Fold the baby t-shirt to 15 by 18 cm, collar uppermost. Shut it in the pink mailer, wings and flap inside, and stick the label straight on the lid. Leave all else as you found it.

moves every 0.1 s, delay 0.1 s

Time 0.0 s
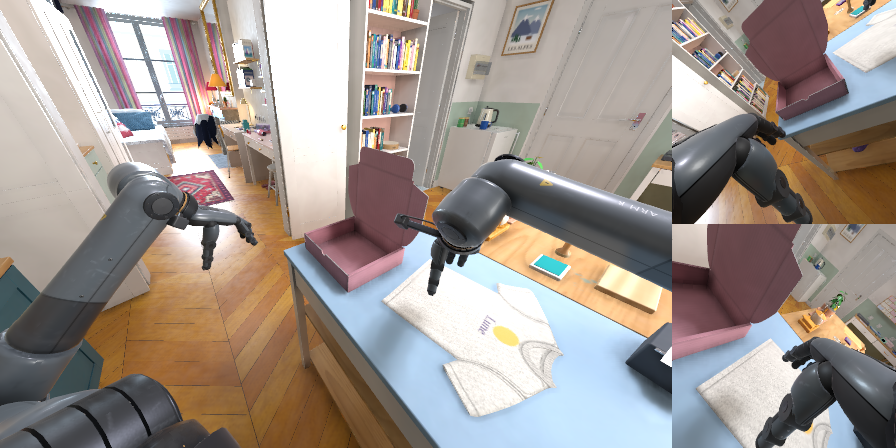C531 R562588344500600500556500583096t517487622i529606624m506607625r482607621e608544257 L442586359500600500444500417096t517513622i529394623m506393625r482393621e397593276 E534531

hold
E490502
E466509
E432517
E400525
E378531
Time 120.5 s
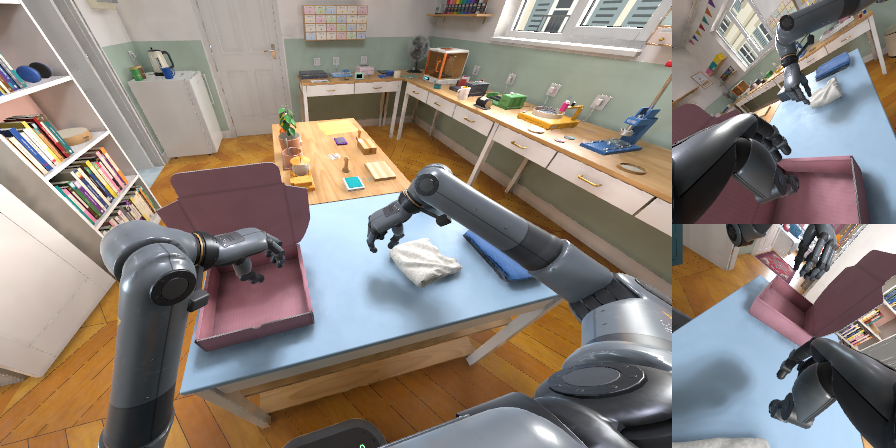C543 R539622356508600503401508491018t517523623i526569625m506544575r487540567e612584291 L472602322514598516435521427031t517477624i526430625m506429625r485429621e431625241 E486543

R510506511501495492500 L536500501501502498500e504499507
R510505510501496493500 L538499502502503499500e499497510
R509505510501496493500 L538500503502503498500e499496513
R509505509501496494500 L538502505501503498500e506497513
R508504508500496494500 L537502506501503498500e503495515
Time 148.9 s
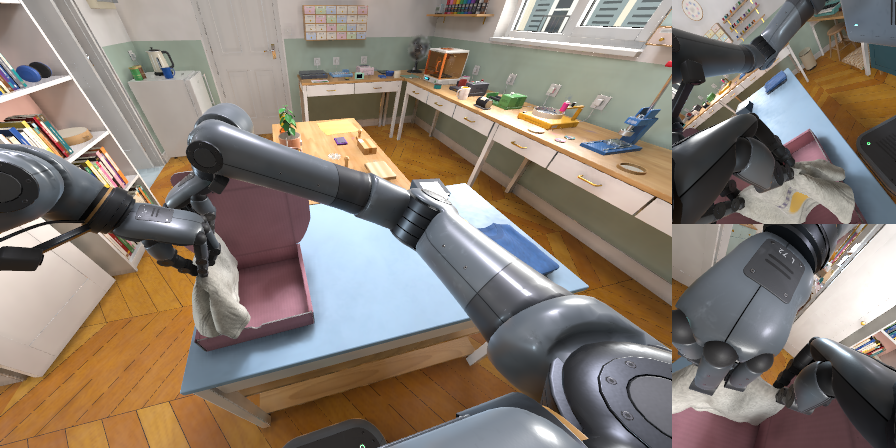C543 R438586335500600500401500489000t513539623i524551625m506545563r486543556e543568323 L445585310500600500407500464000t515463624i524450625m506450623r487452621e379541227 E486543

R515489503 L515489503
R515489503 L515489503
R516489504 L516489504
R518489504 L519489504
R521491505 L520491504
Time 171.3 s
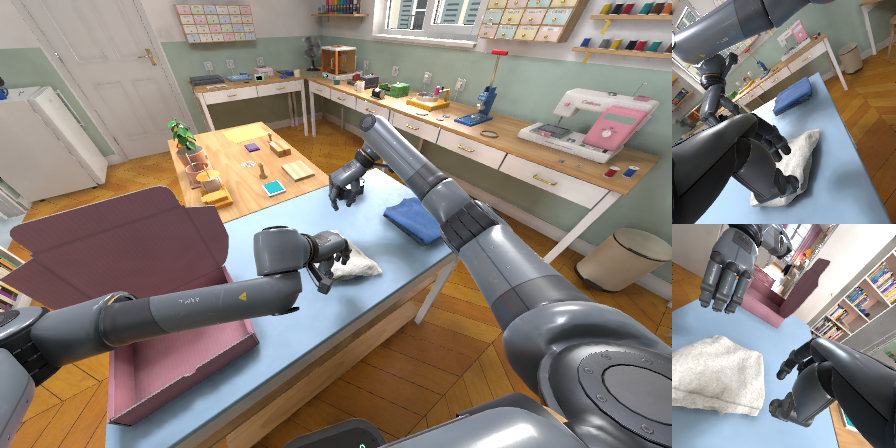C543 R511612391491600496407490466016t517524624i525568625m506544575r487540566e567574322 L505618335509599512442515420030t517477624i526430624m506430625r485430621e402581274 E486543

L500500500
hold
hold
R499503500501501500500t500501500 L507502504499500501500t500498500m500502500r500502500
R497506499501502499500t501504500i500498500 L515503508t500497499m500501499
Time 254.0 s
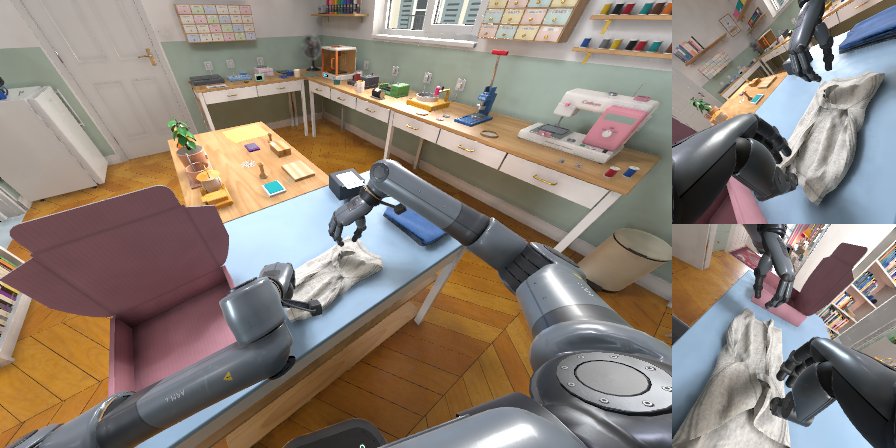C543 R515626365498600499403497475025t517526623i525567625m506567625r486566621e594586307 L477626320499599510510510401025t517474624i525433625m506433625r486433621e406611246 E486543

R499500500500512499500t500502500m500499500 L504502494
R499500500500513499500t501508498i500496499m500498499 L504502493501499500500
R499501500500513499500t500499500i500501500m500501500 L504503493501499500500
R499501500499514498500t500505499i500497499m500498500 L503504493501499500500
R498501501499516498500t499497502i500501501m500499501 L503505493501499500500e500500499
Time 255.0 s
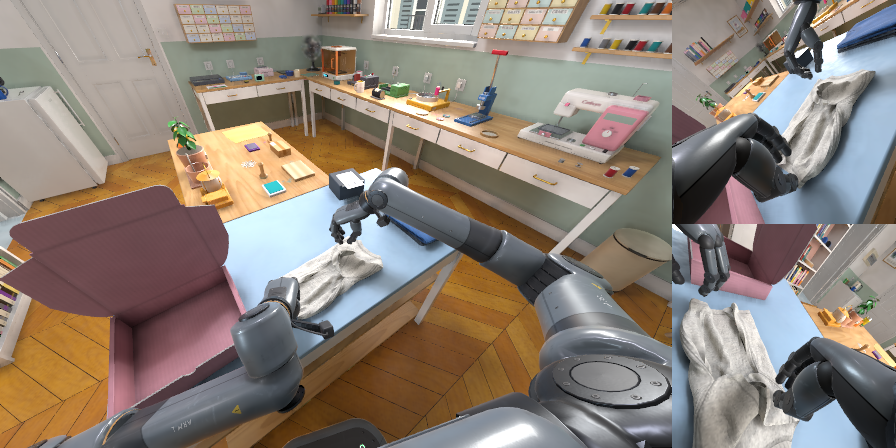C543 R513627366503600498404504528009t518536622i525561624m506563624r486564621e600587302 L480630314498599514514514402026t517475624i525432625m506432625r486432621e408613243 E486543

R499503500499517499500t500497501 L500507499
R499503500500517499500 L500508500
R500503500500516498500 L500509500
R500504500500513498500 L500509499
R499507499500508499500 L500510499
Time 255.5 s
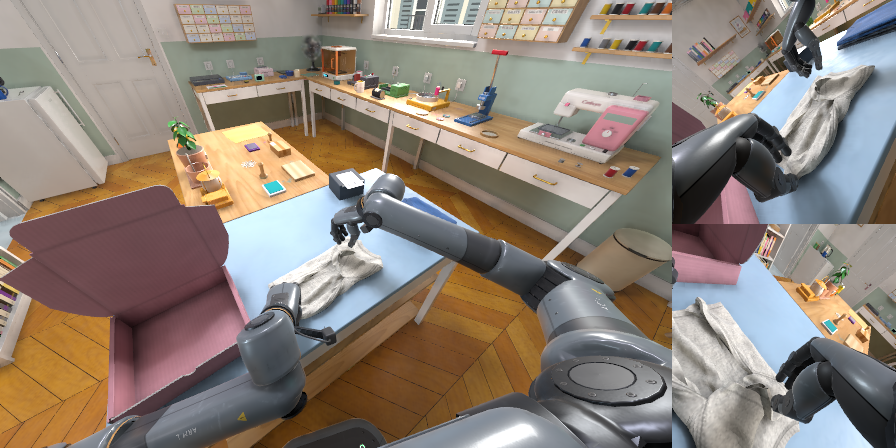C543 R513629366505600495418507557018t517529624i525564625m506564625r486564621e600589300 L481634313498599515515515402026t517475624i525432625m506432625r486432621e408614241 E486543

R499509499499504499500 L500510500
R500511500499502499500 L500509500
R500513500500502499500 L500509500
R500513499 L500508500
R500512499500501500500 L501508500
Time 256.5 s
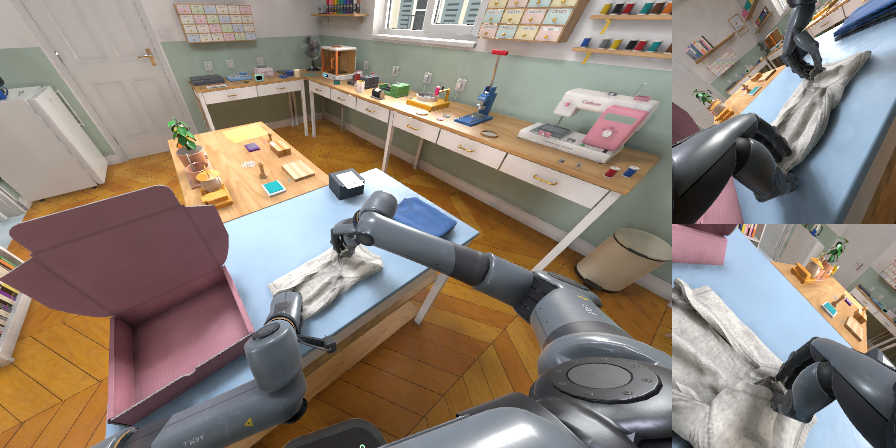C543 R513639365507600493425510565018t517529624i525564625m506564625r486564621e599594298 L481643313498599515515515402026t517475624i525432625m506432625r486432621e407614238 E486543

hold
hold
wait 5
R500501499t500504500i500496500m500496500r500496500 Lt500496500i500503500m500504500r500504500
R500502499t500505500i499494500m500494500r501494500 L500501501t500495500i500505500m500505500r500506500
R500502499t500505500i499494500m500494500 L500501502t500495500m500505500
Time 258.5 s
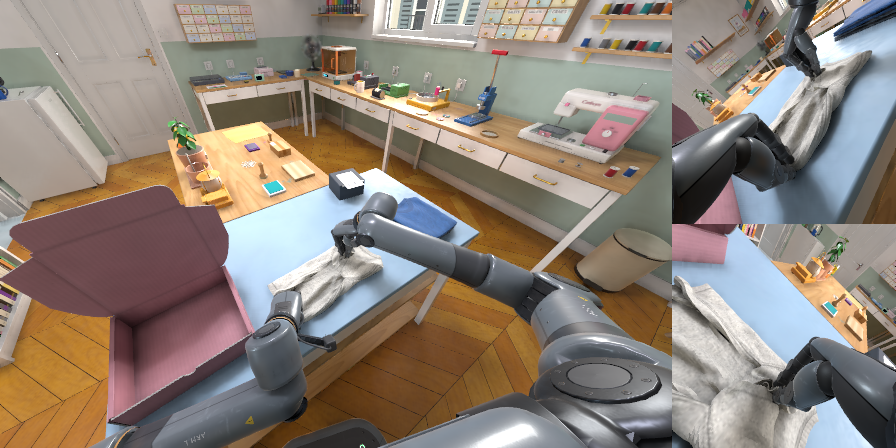C543 R513640365507600493425510565000t517537625i524552625m506552626r487548621e599594298 L481643314498599515515515402000t517464624i524447626m506448626r487451621e407614238 E486543

Lt501486495i499508497m500506497
Lt503476490i499514494m500509495
Lt504469486i499518492m500511494
Lt504470487
R501498499 L499498499
R501496499501500500500 L499494499499501500500e497496504
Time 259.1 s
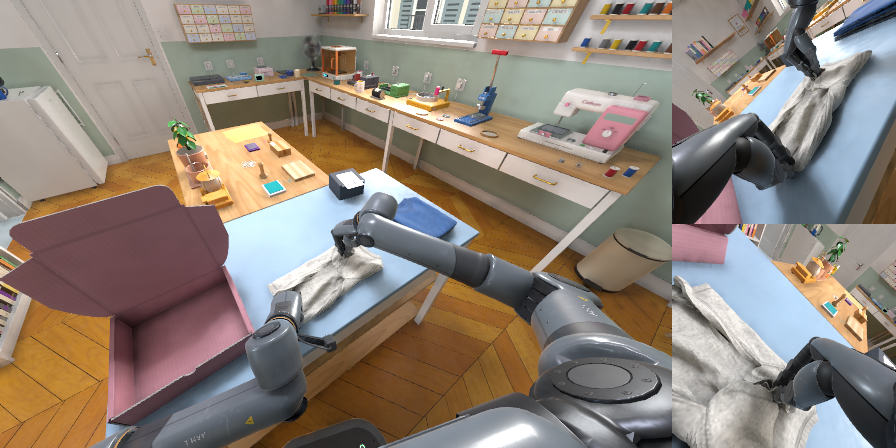C543 R513640365507600493425510565000t517538625i524552626m506552626r487548621e599594298 L481643314498599515515515402000t516462624i524449625m506449626r487452621e407614238 E486543

R502494498 L499490500498501500500
R502492497501500501500 L499488501498501500500
R502491496 L499487500498502499500
R502490496501500501500 L499485500498502499500
R502490497501500501500 L498485500498502500500
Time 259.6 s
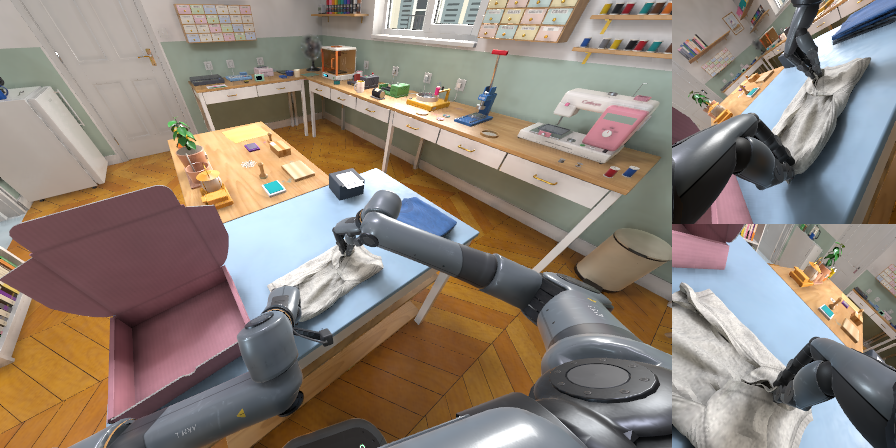C543 R514636364506600495425508566000t517538625i524552626m506552626r487548620e601593297 L480637313499599511512511401000t516462624i524449625m506449626r487452621e406613240 E486543

R502491497501500502500 L499486500498502500500
R502493497 L499489500498501500500
R502494497 L499490501498501500500
R501496498t503525490 L500493500
R500498499
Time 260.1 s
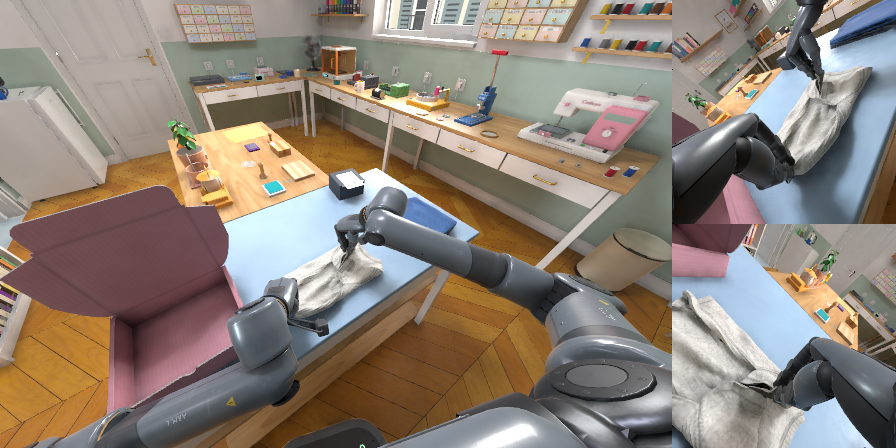C543 R515632362504600496425505566000t517538625i524552626m506552626r487548620e603592296 L480631314499600508510508401000t516462624i524449625m506449626r487452621e406612243 E486543

hold
hold
hold
R502500497502501501500 L497500503499500500500
R504500493503501503500 L495501505497501500500
R506500491503501504500 L495502506496502500500
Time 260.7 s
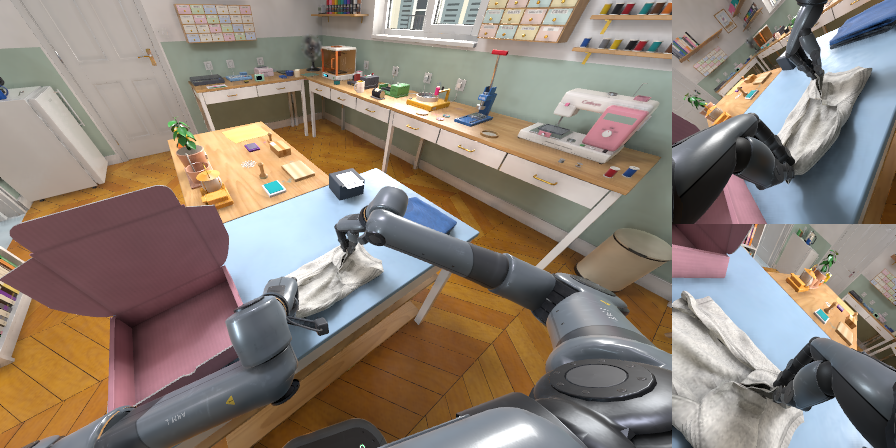C543 R515632362503600497425505566000t517538625i524552625m506552626r487548620e604592295 L479631314499600507510507401000t516462624i524449625m506449626r487452621e406612243 E486543

R507501490503501504500 L494502506496502499500
R507502489503501504500 L494503507495503499500e495494503
R507502489504501504500 L493504508495503500500e495494505
R507503489504502504500e513499481 L493506509495502500500e497496505
R507505489504502505500 L494507508494500499500
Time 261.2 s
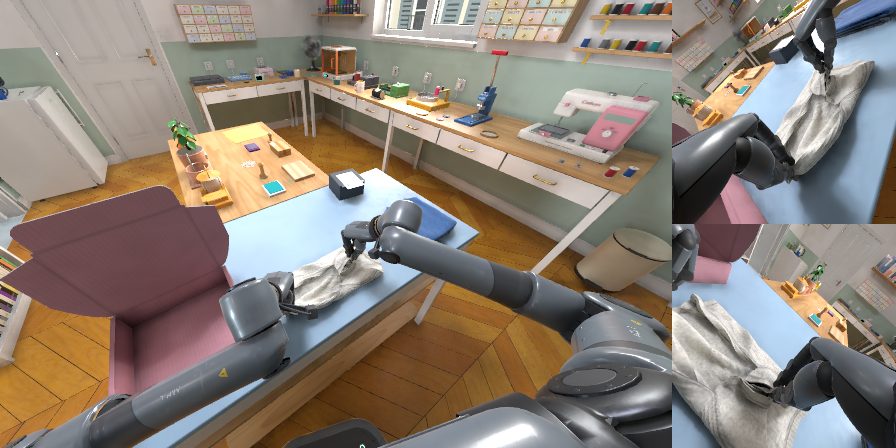C543 R519632356496600504426495568000t517538625i524552626m506552626r487548620e611592286 L476632317500600498505498400000t516462624i524449625m506449626r487452621e404610245 E486543

R507507489504501505500 L495507508494500499500
R506508489504500504500 L495508508494500500500
R505509491504501504500 L495510507494500500500
R505509493504501504500 L496510506495500500500
R504509494503501503500 L497509505496500500500
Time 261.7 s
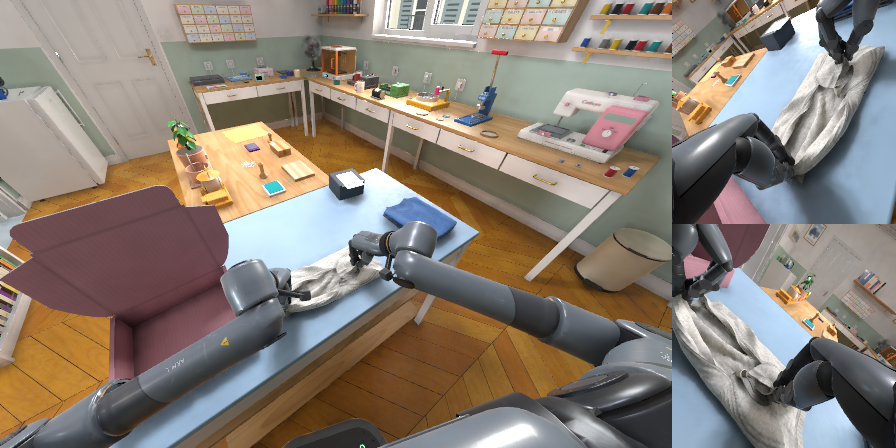C543 R522636351488599511429483568000t517538625i524552626m506552626r487548620e616594275 L473637322500599487505487401000t516462624i524449625m506449626r487452621e405609248 E486543

R503507495502500502500 L498508504497500499500
R502504497501500501500
hold
hold
hold
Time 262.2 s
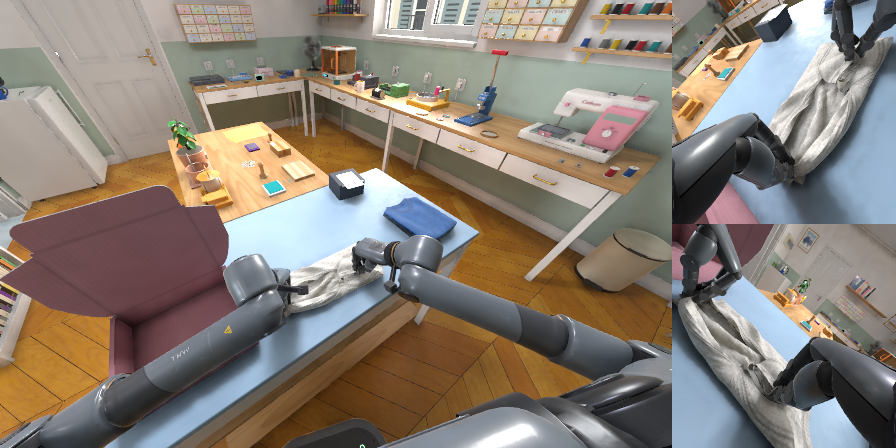C543 R523639349484598515430478568000t517538625i524552626m506552626r487548620e617595269 L472640323501598482505482402000t516462624i524449625m506449626r487452621e405609249 E486543

R497493503
R495486507499500498500 L500499499
R494482509498500497500 L500499499501500501500
R493480511497500498500 L501499499
R491479513497500498500 L501498499501500500500
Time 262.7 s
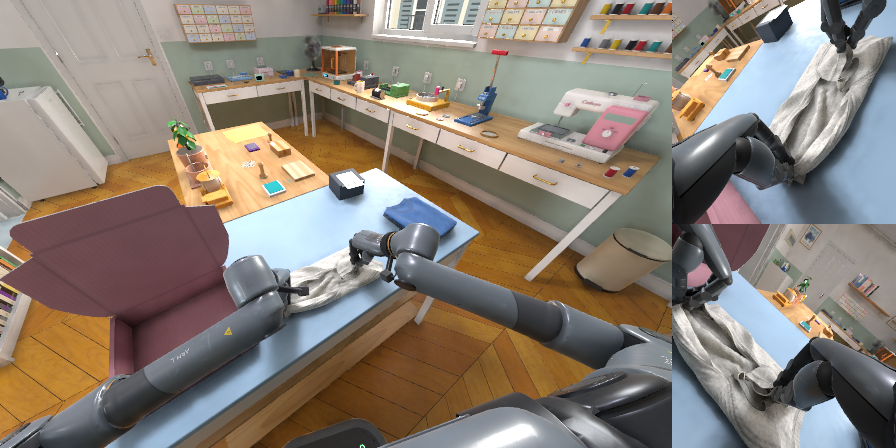C543 R521633352487598513429482569000t517538625i524552626m506552626r487548620e616594274 L472640323501599483505483402000t516462624i524449625m506449626r487452621e405609248 E486543

R490480515497500497500 L501498498
R488483517497500496500 L501498498501500500500
R486486520497500496500 L501498499502500500500
R484487524496501496500 L501498499
R483488527496502496500 L501498498501500500500
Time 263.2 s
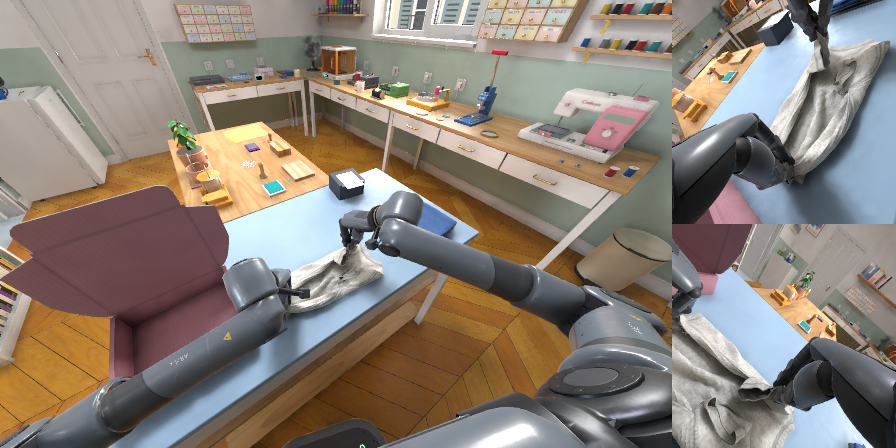C543 R515624361493600507429490570000t517538625i524552626m506552626r487548620e610591289 L473639322501599486505486401000t516462624i524449625m506449626r487452621e405609248 E486543

R481490529496503496500 L502498498502500500500
R480493530496503496500 L502498498502500500500
R480497531496503496500 L501498498502500500500
R481502530497502496500 L501498499
R482507530497502497500 L501498499501500500500
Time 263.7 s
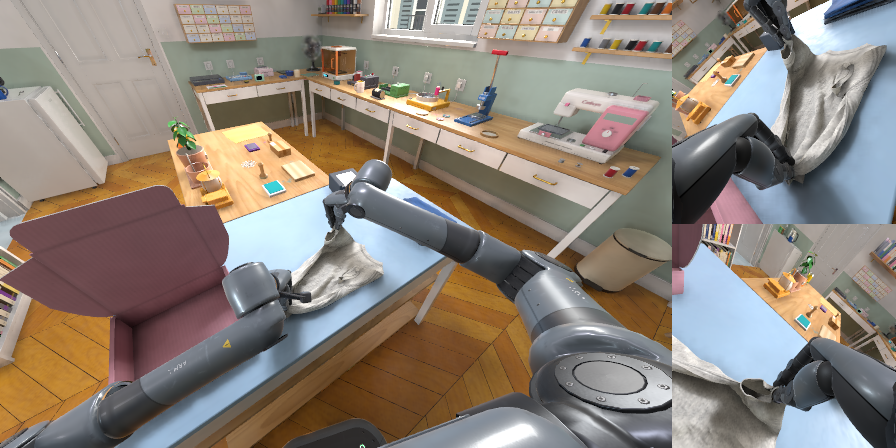C543 R505620378501600498432502574000t516538625i524552625m506552626r487548620e593589306 L473638321501599489505489401000t516462624i524449625m506449626r487452621e405609247 E486543

R483511530497502497500 L501498499502500500500
R483514529497502497500 L501498498
R484516527498502497500 L501498498501500500500
R486516525498502497500 L501499499502500500500
R487516524498502498500 L502499499
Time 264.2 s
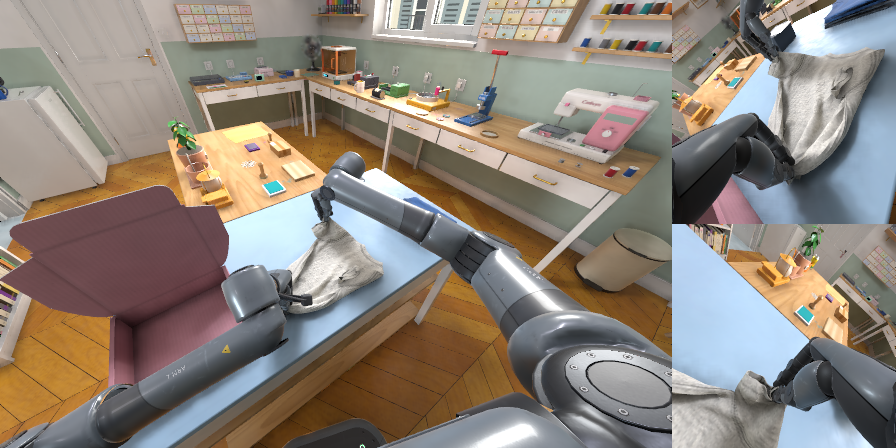C543 R497626391506599492435510575000t516538625i524552625m506552626r487548620e574587316 L474637321501600491505491401000t516462624i524449625m506449626r487452621e405610246 E486543

R488517522498502498500 L502499499501500500500
R490517519498503498500 L501499499501500500500
R491517516498503498500 L500499499501500500500
R492516514499502498500 L501499499501500500500
R493514513499501498500 L501499499501500500500
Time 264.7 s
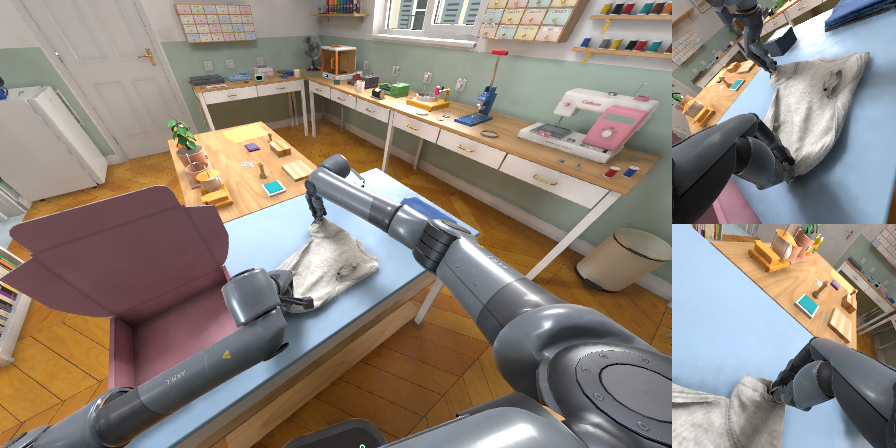C543 R490636403511598486439518577000t516538625i524552625m506552626r487548620e556583320 L475636320500600494505494400000t516462624i524449625m506449626r487452621e405610246 E486543

R495513511499501499500 L501499499501500500500
R497507506
R499502502500501500500
hold
hold
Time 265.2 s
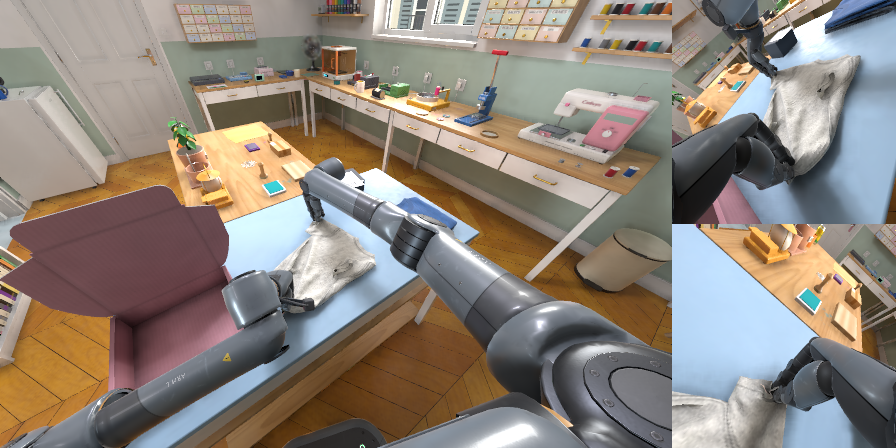C543 R488641407512598484441520578000t516538625i524552625m506551626r487548620e544580320 L475636320500600495505495400000t516462624i524449625m506449626r487452621e405610245 E486543

hold
R500503501
R500506501
R499505500
hold
hold
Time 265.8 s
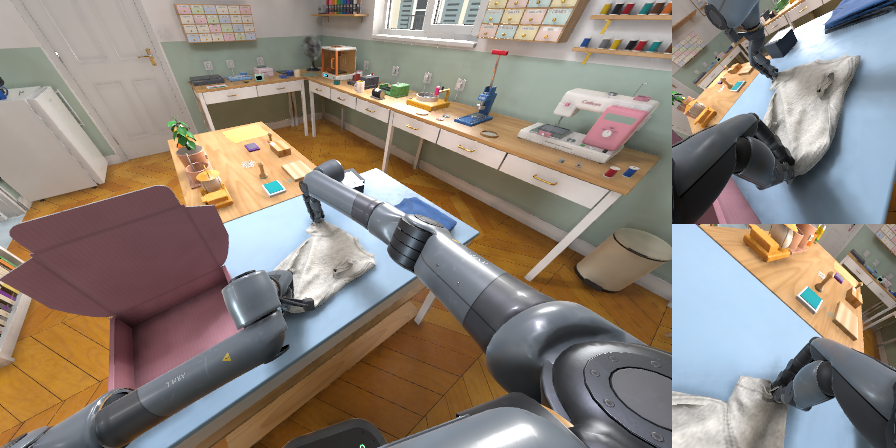C543 R488642407512598484441520578000t516538625i524552625m506551626r487548620e543580320 L475636320500600495505495400000t516462624i524449625m506449626r487452621e405610245 E486543

hold
hold
hold
Rt502518493i499490496m500496497r500504501
Rt501503497i500502499m500505498r499511501
Rt500492499i501512500m500512499r498517501
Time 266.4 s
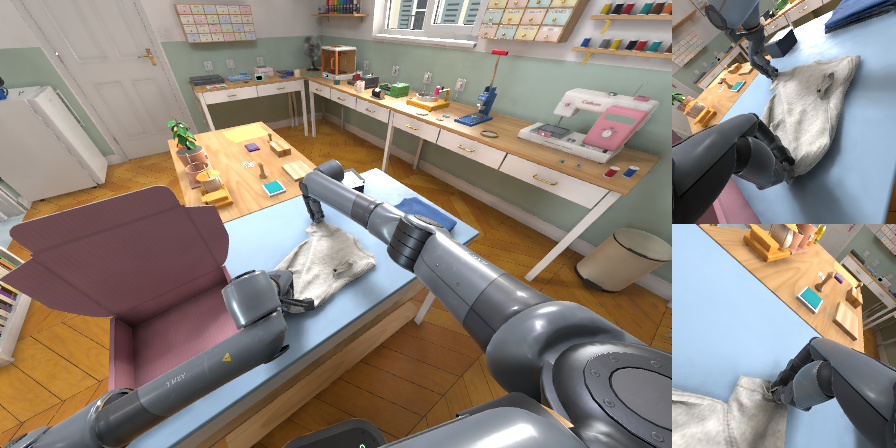C543 R488642407512598484441520578000t516538625i524552625m506552626r487548621e543580320 L475636320500600495505495400000t516462624i524449625m506449626r487452621e405610245 E486543

Rt500489499i501514499m500513499r499513500
Rt500488500i501513499m500511500r499508500
Rt500494500i501505499m500504500
Rt500499500i500501500
hold
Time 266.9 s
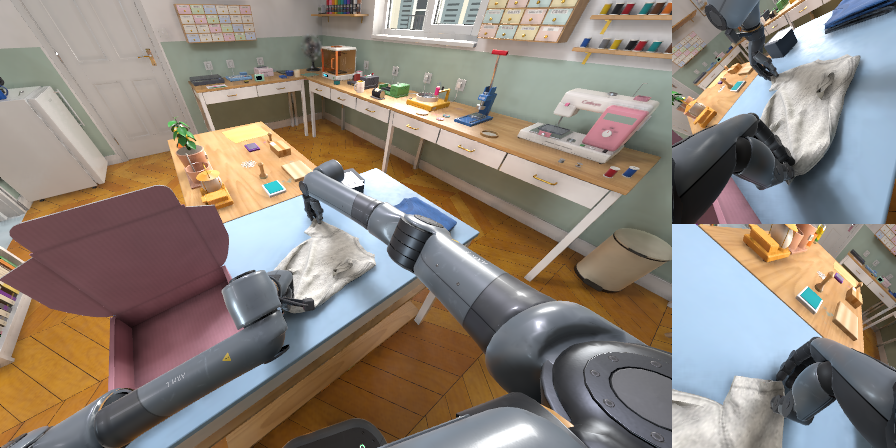C543 R488642407512598484441520578023t517527623i525567624m506566624r486565621e543580320 L475636320500600495505495400000t516462624i524449625m506449626r487452621e405610245 E486543

hold
Ri500499500
hold
R500498500
R501490499501500500500
R501481498
R502476496501500501500
R504476494502499502500
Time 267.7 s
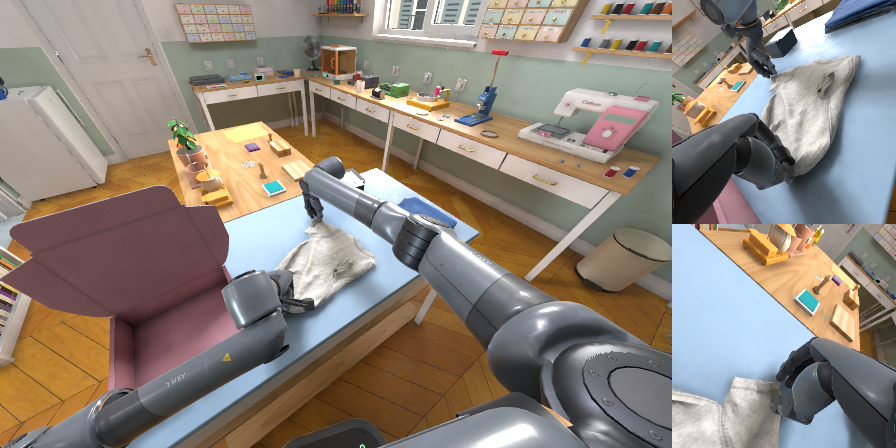C543 R488638407512598485441519578021t517528623i525565624m506566624r486565621e546580321 L475636320500600495505495400000t516462624i524449625m506449626r487452621e405610245 E486543

R507479487503498502500e534505500
R510482481503497503500e540507497
R515484472503497503500 L500500500
R520486463503496503500
R523489458503496503500
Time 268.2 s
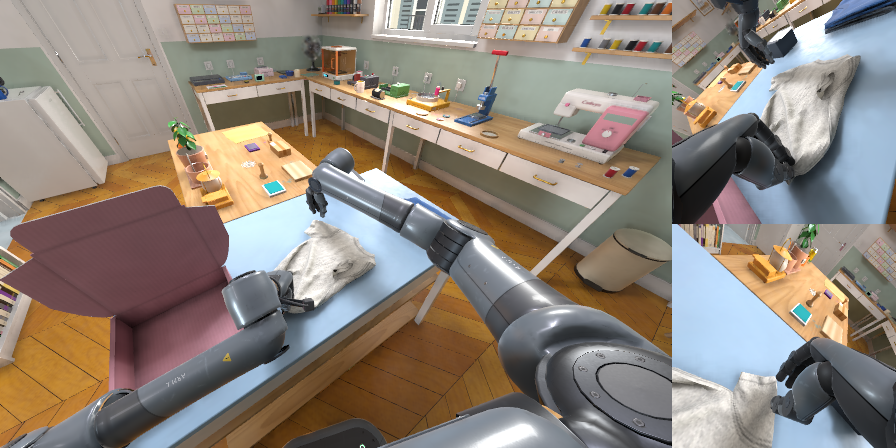C543 R493627398508599491437512577021t517528623i525565624m506566624r486565621e565584319 L475636320501600495505495400000t516462624i524449625m506449626r487452621e405610245 E486543

R524492457502496504500
R522496459502495503500
R521499462502495502500
R520501465501496502500
R519502468500496502500
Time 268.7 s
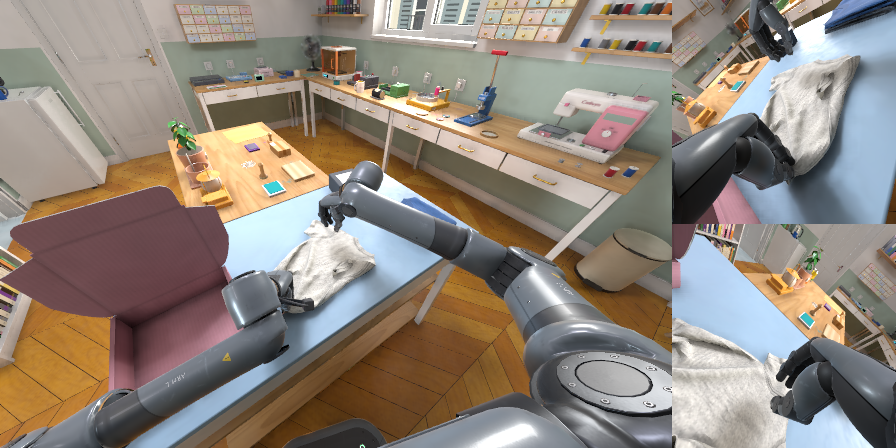C543 R504624377503600498431503572021t517528623i525565624m506565624r486565621e591590307 L475636320501600495505495400000t516462624i524449625m506449626r487452621e405610245 E486543

R517504471500496501500
R515505473500496501500
R514505477500497501500
R512504481500498501500
R507503489
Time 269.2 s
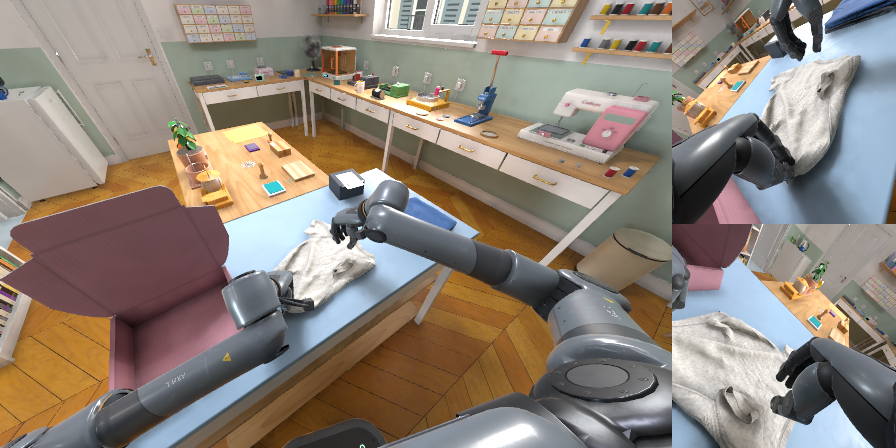C543 R513625362500600500426500567021t517528623i525565624m506565624r486565621e605590295 L475636320501600495505495400000t516462624i524449625m506449626r487452621e405610245 E486543

R502502496500499500500e504496498
hold
hold
R497502497t500498500i500502500m500502500r500502500
R494505493
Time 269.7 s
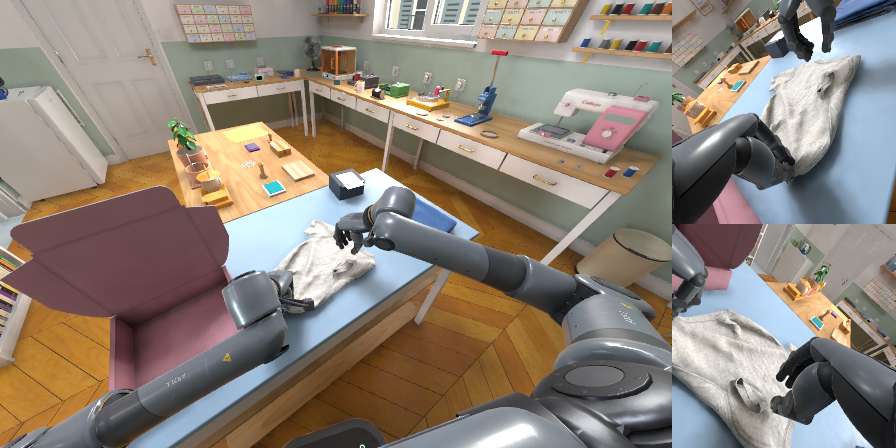C543 R515626358500600500425500566021t517528623i525565624m506565624r486565621e608589293 L475636320500600495505495400000t516462624i524449625m506449626r487452621e405610245 E486543

R493509491
R492511491
R493512491
R493514492
R495515494
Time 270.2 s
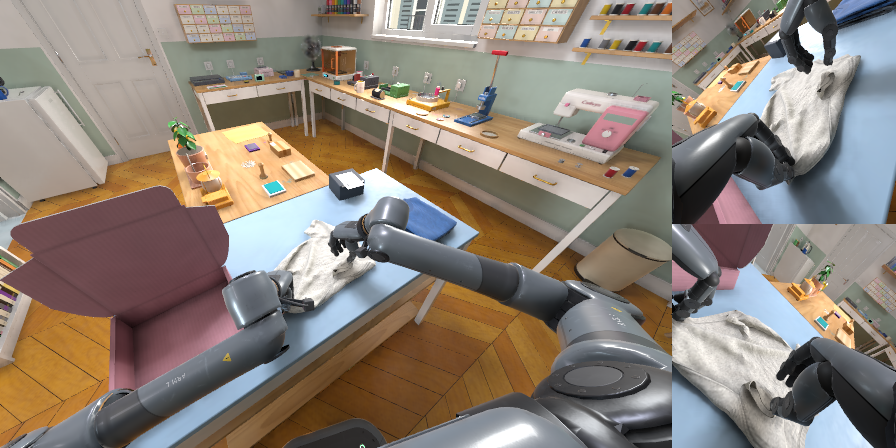C543 R512631354500600500425500566025t516526623i525567624m506567624r486567621e606592292 L475636320500600495505495400000t516462624i524449625m506449626r487452621e405610245 E486543

R497516496
R498516498
R498516499
R499514499
R500511499
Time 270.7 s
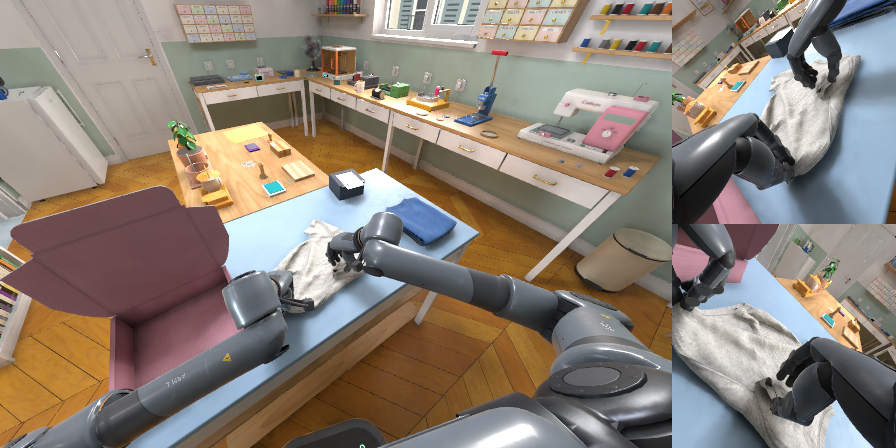C543 R510640352500600500425500566025t517526623i525567624m506567624r486567621e605596290 L475636320500600495505495400000t516462624i524449625m506449626r487452621e405610245 E486543

R500506499
hold
R500500500
hold
Rt500503500i500498500m500498500r500496499
Rt500505500i500496500m500496500r501494499
Rm500496500
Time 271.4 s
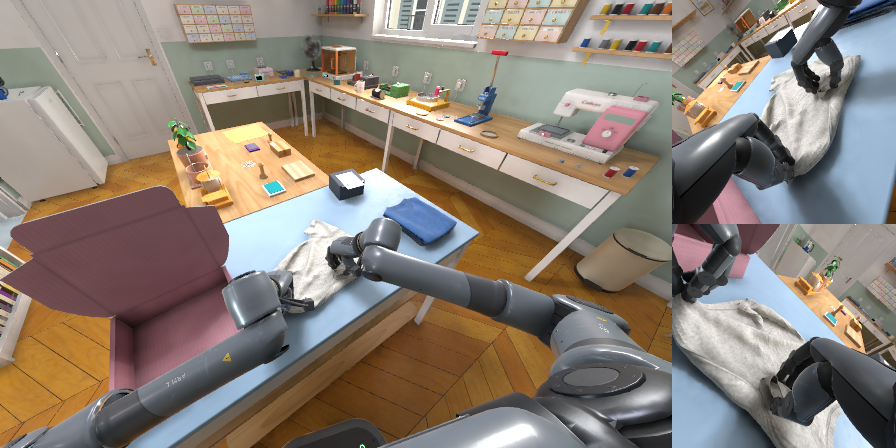C543 R510643352500600500425500566024t517526623i525567624m506567624r486567621e604598289 L475636320500600495505495400000t516462624i524449625m506449626r487452621e405610245 E486543

Rt500504500i500496500m500495500r500495500
Rt500504500i500496500m500495500r500496500
Rt500504500i500496500m500495500r500496500
Rt500504500i500496500m500495500r500496500
Rt500504500i500496500m500495500r500496500
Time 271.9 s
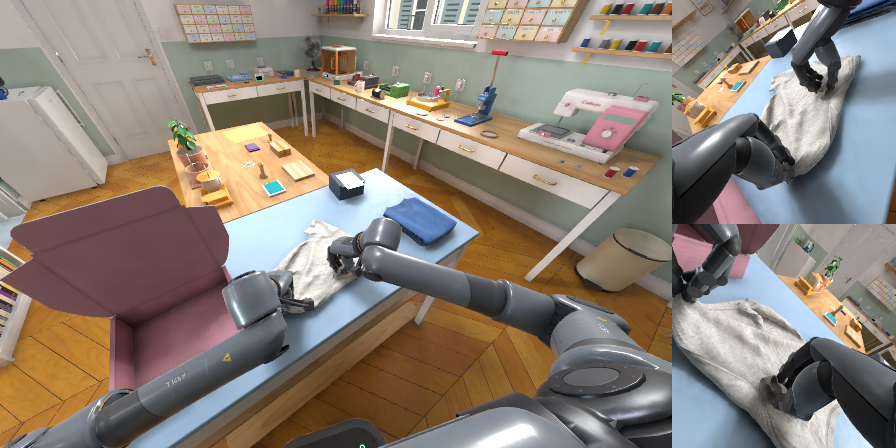C543 R510643352500600500425500566012t517533623i525561624m506561624r486559621e604598289 L475636320500600495505495400000t516462624i524449625m506449626r487452621e405610245 E486543

Rt500504500i500496500m500495500r500496500
Rt500505500i500495500m500495500r500496500
Rt500505500i500495500m500495500r500496500
Rt500505500i500495500m500495500r500495500
Rt500507500i499494500m500494500r500495500
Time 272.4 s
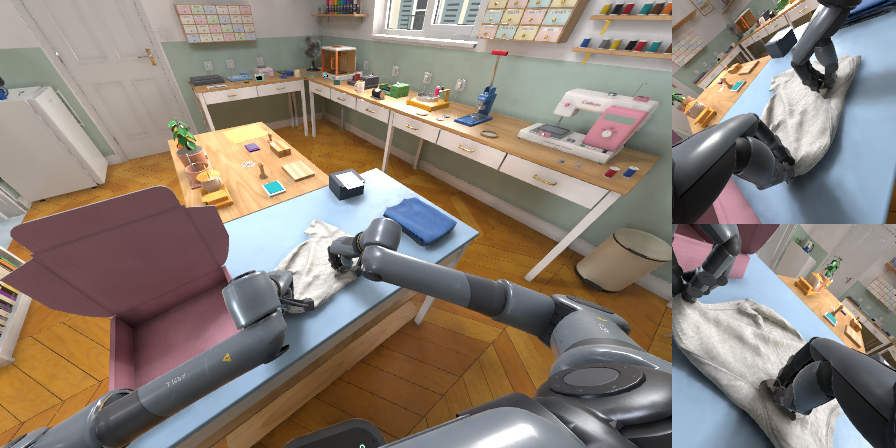C543 R510643352500600500425500566000t517538624i524555625m506553625r487553621e605598289 L475636320500600495505495400000t516462624i524449625m506449626r487452621e405610245 E486543

Rt500504499i499493499
Rt501510497i500494498m500496498
Rt502519494i499490496m500493496
Rt503527490i499487495m500491495
Rt503528490i499487495
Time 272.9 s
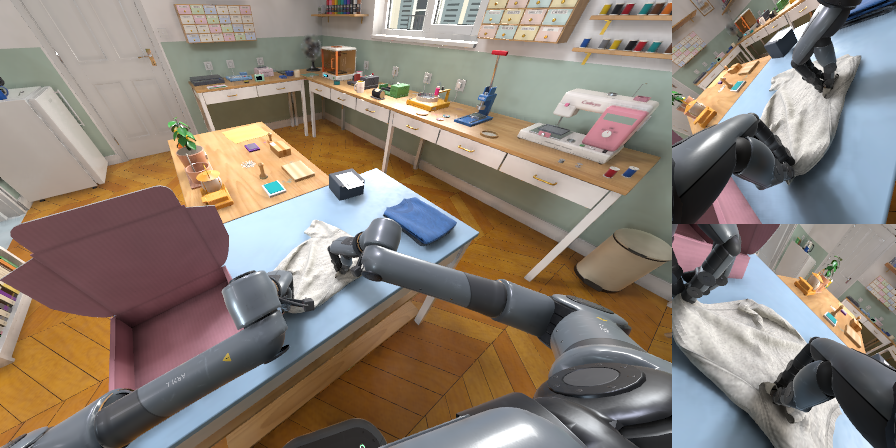C543 R510643352500600500425500566000t516536625i524551625m506550626r487548621e605598289 L475636320500600495505495400000t516462624i524449625m506449626r487452621e405610245 E486543

hold
hold
Rt504528490
hold
hold
hold
Rm500490495
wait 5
R500497501
R499493502
R499489502
R499488503
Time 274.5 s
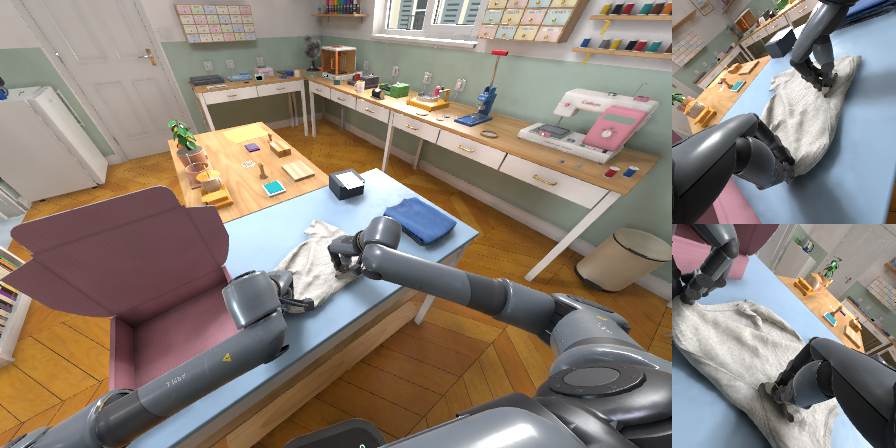C543 R509641352500600500425500566000t516538625i524551625m506551626r487548621e604597290 L475636320500600495505495400000t516462624i524449625m506449626r487452621e405610245 E486543

R499487503
R499487503
R500489502
R500491502
hold
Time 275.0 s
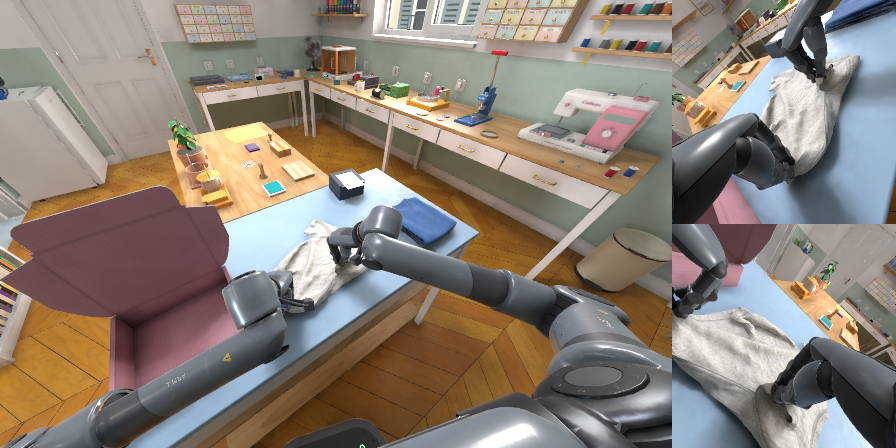C543 R509635353500600500425500566000t516538625i524551625m506551626r487548621e604595292 L475636320500600495505495400000t516462624i524449625m506449626r487452621e405610245 E486543

hold
hold
R501498503499501499500 L498497499
R502497506 L495494498500499500500
R503496508498501498500 L493492498500498500500
